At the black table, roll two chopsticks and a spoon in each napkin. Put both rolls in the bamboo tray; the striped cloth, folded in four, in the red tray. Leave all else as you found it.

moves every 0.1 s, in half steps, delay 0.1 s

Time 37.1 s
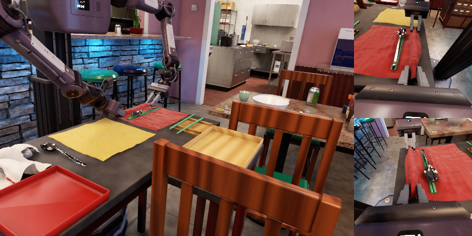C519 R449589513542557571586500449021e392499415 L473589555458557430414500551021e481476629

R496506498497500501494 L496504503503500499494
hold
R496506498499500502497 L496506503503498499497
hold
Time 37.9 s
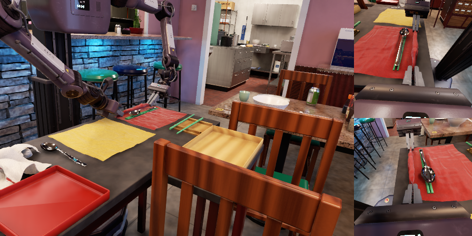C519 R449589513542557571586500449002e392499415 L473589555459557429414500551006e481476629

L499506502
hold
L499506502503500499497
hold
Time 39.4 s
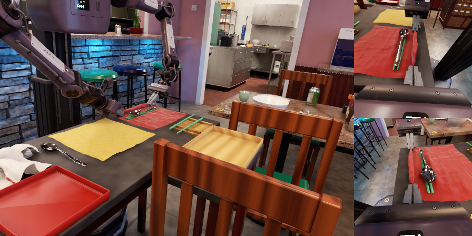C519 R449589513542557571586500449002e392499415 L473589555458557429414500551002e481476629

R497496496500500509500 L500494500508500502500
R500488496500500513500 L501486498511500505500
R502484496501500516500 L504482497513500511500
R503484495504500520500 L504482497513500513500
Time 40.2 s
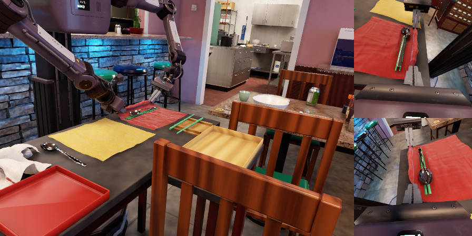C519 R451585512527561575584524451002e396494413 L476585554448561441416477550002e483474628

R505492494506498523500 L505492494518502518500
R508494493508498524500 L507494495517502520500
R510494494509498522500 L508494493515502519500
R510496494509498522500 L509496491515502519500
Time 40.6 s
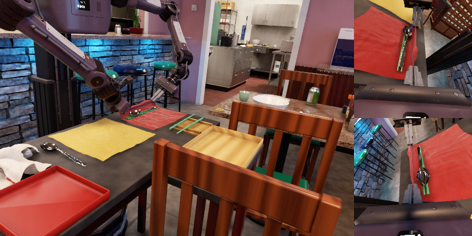C519 R453583510515560579578541454002e401492414 L478583553438560449422459547002e487476622

R511498492511498523500 L511498492515502519500
R512498490512500521500 L511498492514502521500
R511500492510500521500 L511498492513500520500
R508500493509500518500 L511500492510500516500
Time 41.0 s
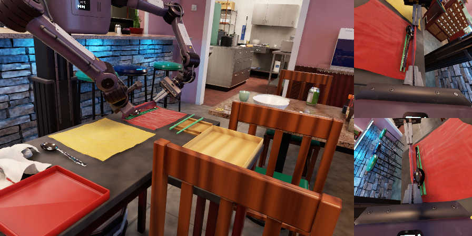C519 R456583509504555583570558458002e405492416 L481583551429555456429443542002e493479613

R505500494506500510500 L507500495508500511500
R502500496503500504500 L502500496504500506500
hold
hold
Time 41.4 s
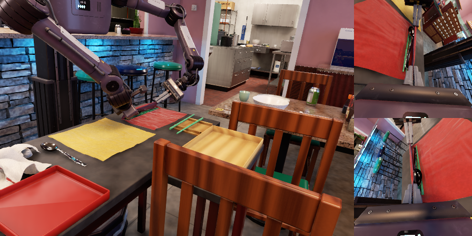C519 R457583508500552585566564461002e407494418 L482583550425552458434436539002e496481607

hold
hold
R499500497 L498498499502502501500
R502500496501498503500 L501498498
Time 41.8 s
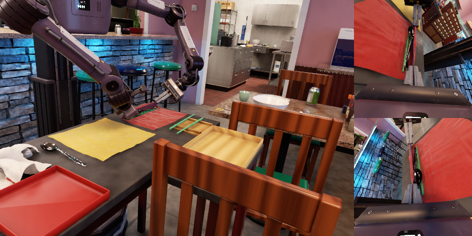C519 R457583508500552585566564460002e407494418 L482583550425552459434436539002e496481607

R504498496 L504498496504502500500
R510498494500496504500 L508498493504502500500
R513500491499496506500 L511500492506504501500
R514500489498496508500 L513500491507504504500
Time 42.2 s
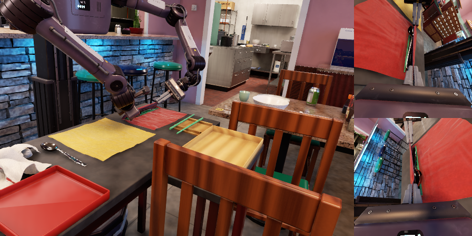C519 R460583507497552585565566462002e409493419 L484583549424552461435434538002e497481604

R514502489498496508500 L516500490507504504500
R516500490499494506500 L516500490508506502500
R513500491499494506500 L512500490508506502500
R511500492499496506500 L509500491505504503500
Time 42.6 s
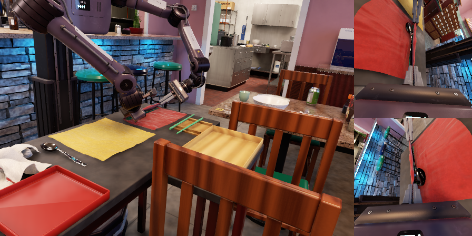C519 R464584505491552585562569464002e415492423 L488584547422553467438431537002e500482596

R504500496 L504500496504502502500
R502500496499500502500
L498498499
hold
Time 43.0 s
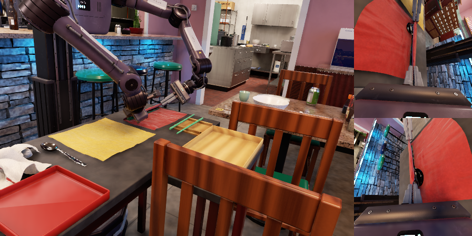C519 R465584504489552584561571464002e418492425 L489584546421553469439429536002e501482591

hold
hold
hold
hold
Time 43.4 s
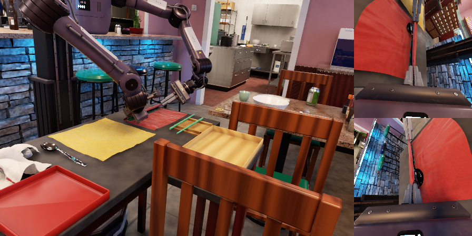C519 R465584504489552584561571464002e418492425 L490584546421553469439429536002e501482591

L496498500
R496498500500500500512 L496498500500500500512
hold
R498498499
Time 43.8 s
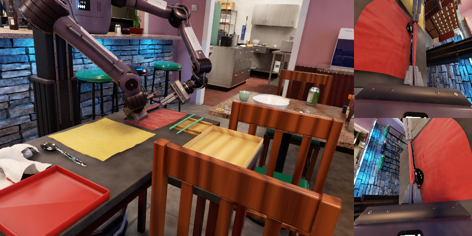C519 R465584504489552584561571464002e418492425 L489584546421552469439429536002e501482591

hold
hold
hold
hold
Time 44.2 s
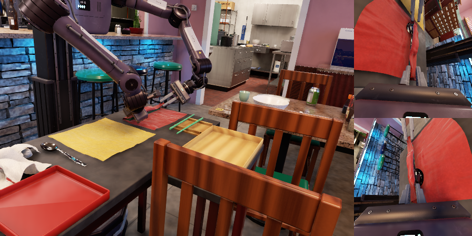C519 R465584504488552584560571464014e418492425 L489584546421552469439429536014e501482591

hold
R498498499 L499496497
R501496498 L502496496
R507492495500500496500 L508492493499498497500
R512488490499500493500 L512488490496498494500
R512484486496502485500 L515486492492496489500
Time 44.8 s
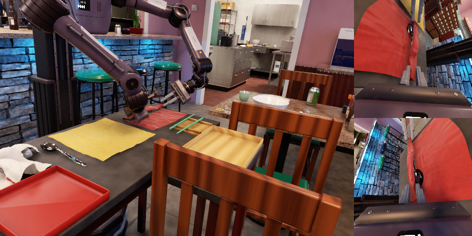C519 R466583503489553584561570464014e418492425 L491583545421553469439430536014e501482591

R512482486493504479500 L514484494485496486500
R507484486493504474500 L513484497482496482500
R505484489492504471500 L512484499481494480500
R502488492492504471500 L508486502479494479500
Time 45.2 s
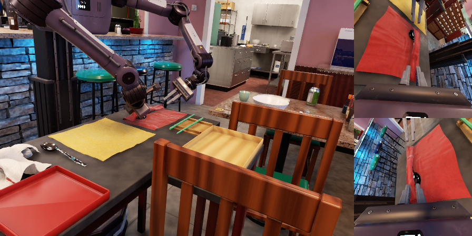C519 R469580500499557582570559460014e414488420 L494580543428557461431440541014e500479599

R496492494494504472500 L504490502478496478500
R494494495495504471500 L499494502478498478500
R493494496493504470500 L496494503478498478500
R493494496492504471500 L497492505479496479500
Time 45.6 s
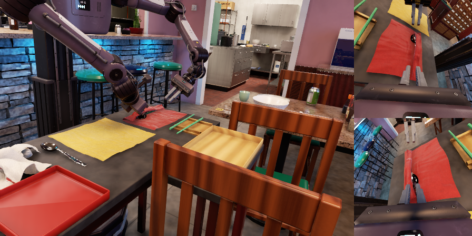C519 R469578499517561578581537454014e404486414 L496578544440561448420463548014e493476615

R492494498492502471500 L497492505479496479500
R491496500492502471500 L495494506479496479500
R491498500494502472500 L493498505478498480500
R489500504494502472500e482506496 L489500504480498481500
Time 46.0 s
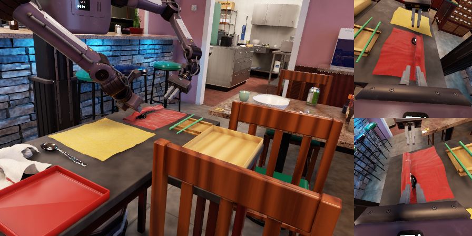C519 R468577499530561574585518451014e400486412 L495577545450561438415481550014e488475622

R490502506495502475500 L487502503482498482500
R491502505496500485500 L490500502488500488500
R495502502497500492500 L493500501495500493500
R497500501
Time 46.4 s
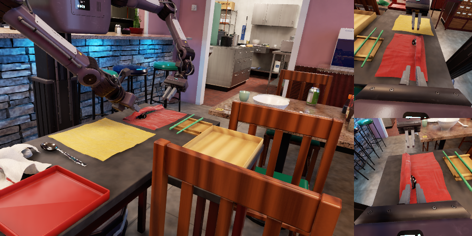C519 R466578500540558571586501450014e396488411 L494577546458558430414498550014e484474627

hold
hold
hold
R497500501500500500526 L496498498500500500526
L493498496
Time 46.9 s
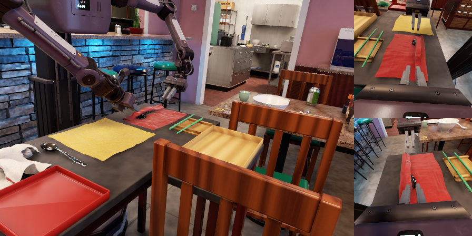C519 R466578500541558571586500450014e395488411 L494578546459558429413500550014e483474627

R497500505 L487500489
R496500509 L483500485
R495500515 L478500480
R495500520 L475500479
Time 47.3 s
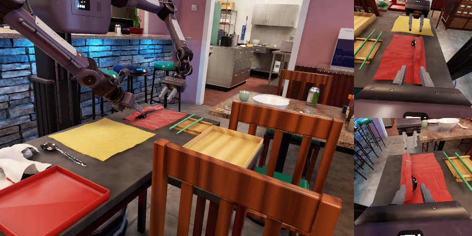C519 R466578501541558570586500450040e396489411 L492578544459558429414500550040e483475627

R497500521 L473502478498502499500
R497502521 L473502478
R497504521 L475502479
R498508517503500499500 L476502477
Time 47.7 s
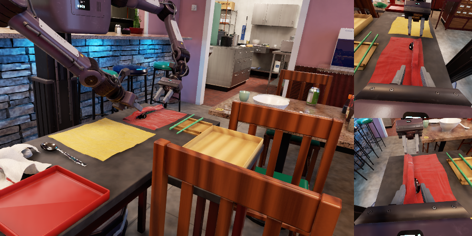C519 R466579506541558571586500450040e398490412 L486579539458557429414500551040e484476626

R500512513 L477504480
R498514513 L477508480
R498516508 L480514481500500500500
R498518504 L486518484
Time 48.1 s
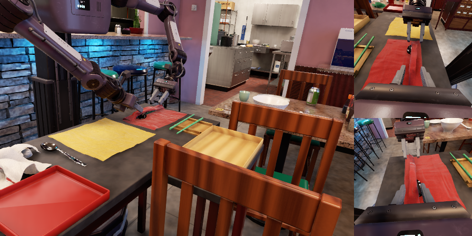C519 R466581509541557571586500450040e400493414 L482580535458557429414500551040e485477625

R499514502 L491520491
R498510499 L494518495
R496506498 L496514498
R496502500 L498508499
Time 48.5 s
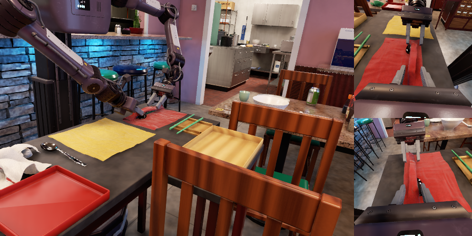C519 R466585510541557571586500450040e400496416 L480584532458557429414500551040e486480622

hold
hold
hold
R498500499497502501497 L497498501500500500497
R500502500
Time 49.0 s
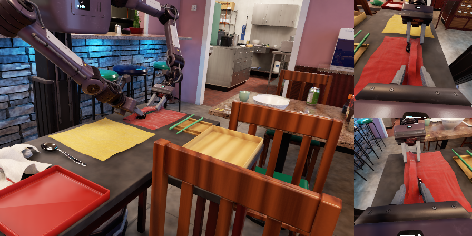C519 R466585510541557571586500450040e400496416 L480586532458557429414500551040e487481622

hold
hold
hold
R496500498500500500497 L496498498500500500497
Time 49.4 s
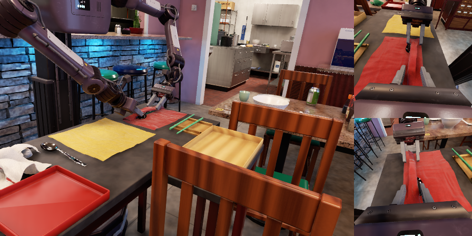C519 R466585510542558570586500449037e401496416 L480586532458557429414500551037e487481622

hold
R498498499500500500497 L498498499500500500497
hold
R498498499501500498497 L498498499500500500497
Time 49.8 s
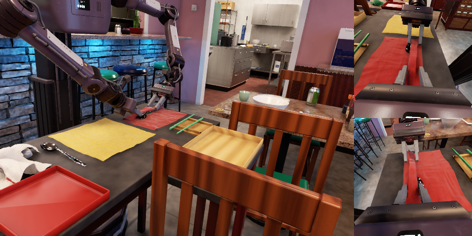C519 R466586510541558570586500449031e401496416 L480585532458557429414500551031e487481622

hold
R496500500500500500497 L498500499501500498497
hold
R498498499500500500497 L497498501500500500497
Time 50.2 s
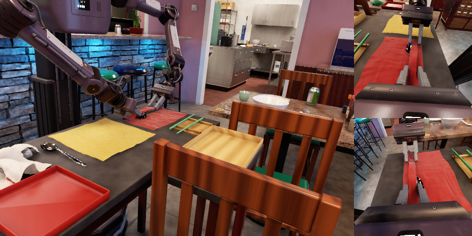C519 R466586510542558570586500449025e400496416 L480586532458557429414500551025e487481622

hold
R498498499500500500497 L498498499500500500497
hold
R498500499500500500497 L496498498500500500497
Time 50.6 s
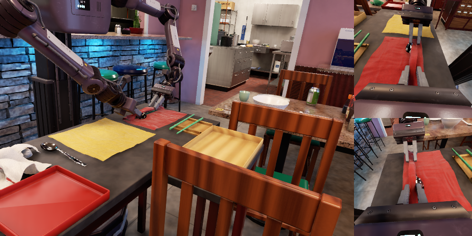C519 R466585510542558570586500449019e400496416 L480586532458557429414500551019e487481622

hold
R497498501501500498497 L498500499500500500497
hold
R498500499500500500497 L497498501500500500497
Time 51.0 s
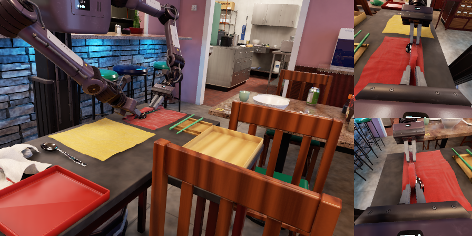C519 R466585510542558570586500449013e400496416 L480586532458557429414500551013e487481621

R498500499
R498498499500500500497 L498498499501500498497
hold
R498498499500500500497 L498498499500500500497
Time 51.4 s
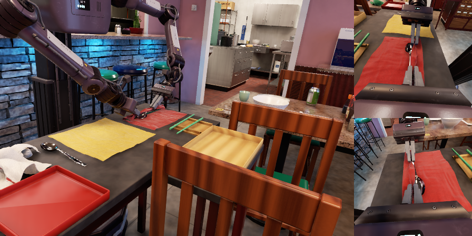C519 R466586510542558570586500449004e400496416 L480586532458557429414500551004e487481622

hold
hold
hold
hold
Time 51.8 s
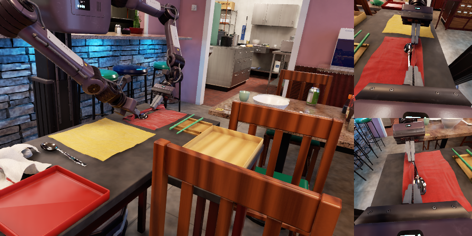C519 R466585510542558570586500449002e401496416 L480585532458557429414500551002e487481622

R496500498500500500506 L496500500500500500506
hold
R498498499 L498498499502500501500
R500496500501500503500 L501496498504500502506
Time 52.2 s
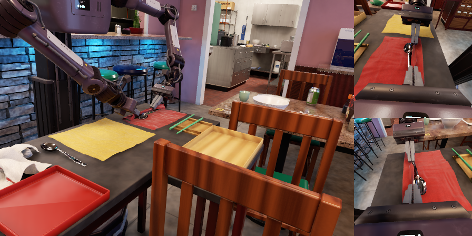C519 R466586510541558570586500449002e400496416 L479586532458557429414500551003e487481622

R504494497503500508500 L504494497508500506500
R505494494502498514500 L507492495513500511500
R508494493504498520500 L508494493515500514500
R511496492506498523500 L511496492519500516500
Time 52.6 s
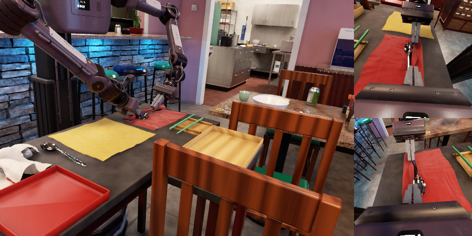C519 R467585509536560572586508450002e402495416 L481585532454559434414491551003e488481620

R511498492507498526500 L511498492521502517500
R512498493506498528500 L511500492520502519500
R511502492506498528500 L509502491520502519500e528502453
R511504492506498528500 L509502491520504519500
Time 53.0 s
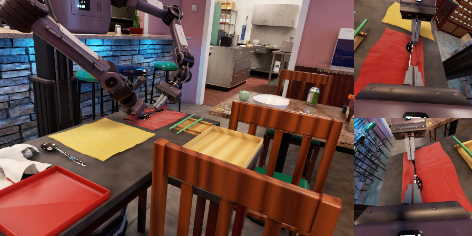C519 R471584507523562575583528452002e407493418 L484585530445562443417471548003e492481614

R510504494505496527500 L509504491521504517500
R510506494505496525500 L508506493521504517500
R510508494505496522500 L508506493517504515500
R506506496503496517500 L505506494514504512500
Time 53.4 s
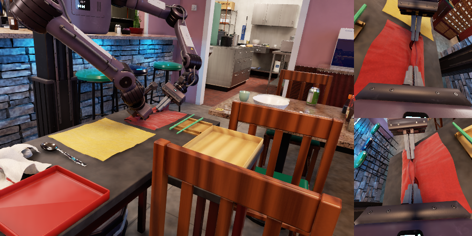C519 R473586506508561578576547455002e414492422 L486586528436561454424453545003e498482603

R502504496501498512500 L502506496510502507500
R499502497 L501502498505500503500
hold
R496500500500500500500
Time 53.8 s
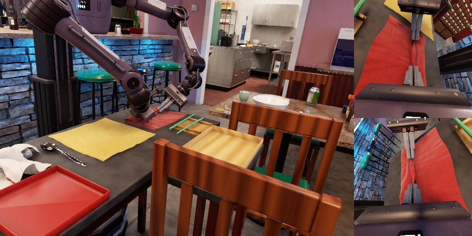C519 R475587505503561579573552457002e418493425 L488587527432561459427447543003e500484596

hold
R498500499
R498498499500500500510 L496498498500502500510
hold
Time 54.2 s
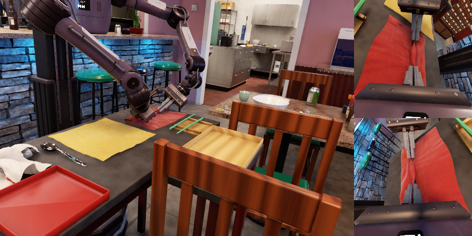C519 R474587505503561579573553457002e418493426 L488587527432561459427447543003e500484596

hold
L497498501
hold
hold
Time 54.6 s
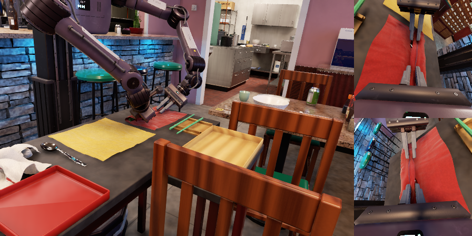C519 R474587505503561579573553457012e418493426 L487587527432561460427447543013e500484595

hold
hold
R500494496 L501494498
R504490493 L505490498499498497500
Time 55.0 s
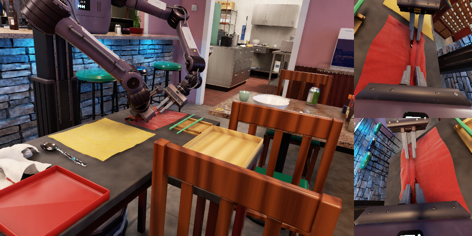C519 R474587505503561579573553457012e418493426 L487587527432561460427447543013e500484595

R505484494499500493500 L508484497496498496500
R505480494496502485500 L509480495491498491500
R504478496495504479500 L506478496486496484500
R503478495494504477500 L501480498482496482500
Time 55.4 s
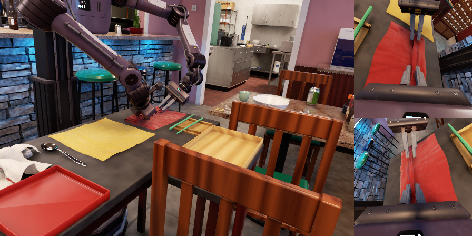C519 R476584504508562578576546455012e416491423 L490584527436562455424453545013e499482598

R501482498496502480500 L501482498485498486500
R499490497498502486500 L501488498489498490500
R499496497499500493500 L501494498494498495500
R498498499499500497500
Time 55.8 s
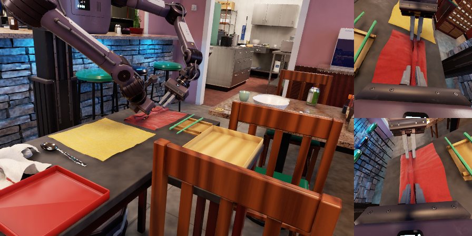C519 R477581503518563576581535452012e412489419 L491581526443563448419466547013e496479607

hold
hold
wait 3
L496500500
hold
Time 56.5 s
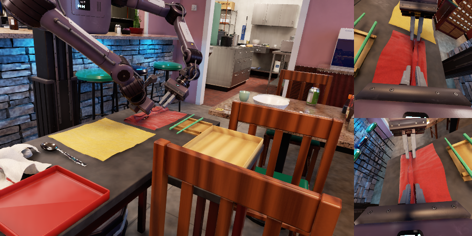C519 R477581503518563575581534452012e412489419 L491581526443563447419466547013e496479607

hold
hold
R496498498501500498540 L498496504499500497540
R494498499500500496540 L499496506496500496540
R489496499497500487540 L499494515489500490540
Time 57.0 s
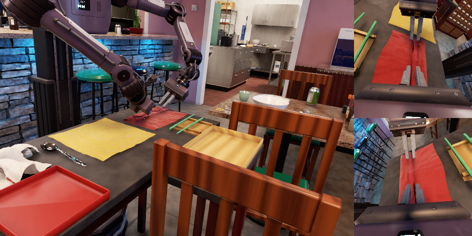C519 R477581503518563576581534452012e412489419 L490581527443563447418466547013e496479608

R486492497496502480540 L500492527485500486540
R481490497495502475540 L501490534480498481540
R477490497495502473540e471494481 L500490536478498480540
R475494497495502473535e470496483 L499494538481498484535
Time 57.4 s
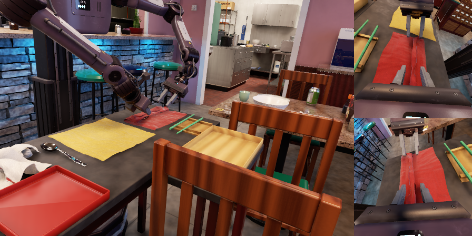C519 R474579503527562574584521451045e406489416 L491579532450562440416480550045e492477616

R474500494496500476500e467504486 L499498538482500487500
R470506492496500480500 L497504537486500488500
R470508492498500486500 L497506534491500491500
R478504496500500491500 L495504524494500495500
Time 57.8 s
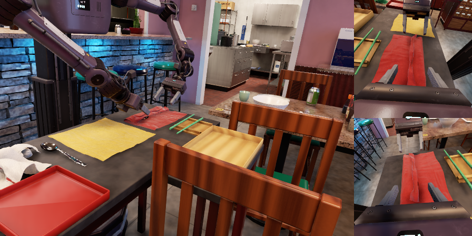C519 R469579502539559571586504450080e399489412 L491579540457559431414497551080e486476624

R488502496500500496500 L496502512
hold
hold
hold
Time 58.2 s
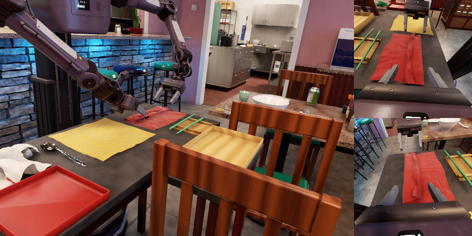C519 R466580501541557571587500450080e396490412 L491580544458557429414500551080e484476626

hold
R496500500500500500496 L497500501500500500496
R495504502 L496504500
R496510504 L492510498
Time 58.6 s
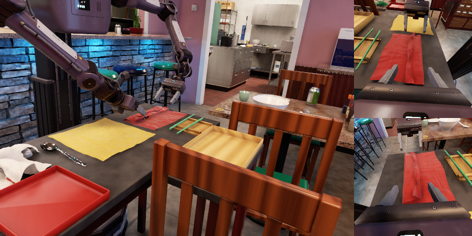C519 R466581501541557571587500450080e396490412 L491580544458557430414500551080e484476626

R496516504 L492518498
R493522505499502497500 L490522497
R493526505 L491524496
R496524504 L493524496
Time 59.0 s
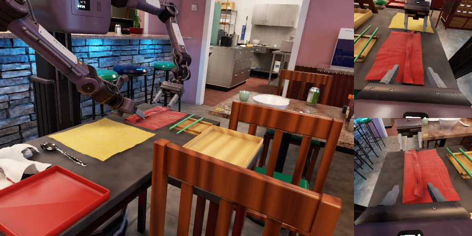C519 R465585502542557570586500449076e397493413 L489585544458557430414500551076e485478624

R499520502 L495520497
R497514501 L495514497
R497506501 L496506498
hold
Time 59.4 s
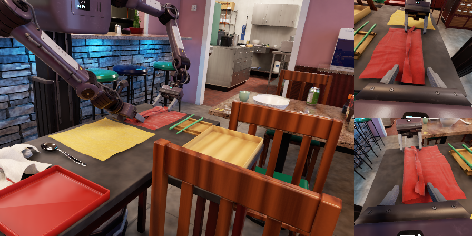C519 R465589503542557570586499449076e398496415 L489589543458557430414500551076e487480622

hold
L498500499
R499502497 L498502499
R499504497 L498502499
R497504501 L497504501
